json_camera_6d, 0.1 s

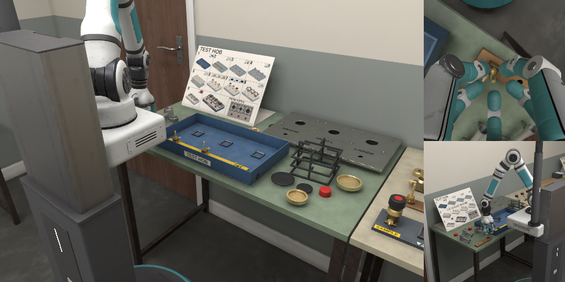R -276 -64 1332, -4 92 39, -52 -36 78, 29, tips 0 -22 146, 21 -6 146, 13 18 147, -13 18 146, -21 -7 146. Base. Camera 632, -3 -88 -47
{"arm": {"position": [-0.276, -0.064, 1.332], "rotation": [-0.853, 0.173, -0.492, -0.520, -0.356, 0.777], "gripper": 0.029, "thumb": [0.000, -0.022, 0.146], "index": [0.021, -0.006, 0.146], "middle": [0.013, 0.018, 0.147], "ring": [-0.013, 0.018, 0.146], "little": [-0.021, -0.007, 0.146]}, "base": [0.000, 0.000, 0.000]}

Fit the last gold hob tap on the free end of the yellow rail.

{"arm": {"position": [-0.275, -0.047, 1.342], "rotation": [-0.854, 0.173, -0.490, -0.518, -0.358, 0.777], "gripper": 0.029, "thumb": [0.000, -0.022, 0.147], "index": [0.021, -0.007, 0.146], "middle": [0.014, 0.019, 0.146], "ring": [-0.013, 0.018, 0.146], "little": [-0.021, -0.007, 0.146]}, "base": [0.000, 0.000, 0.000]}
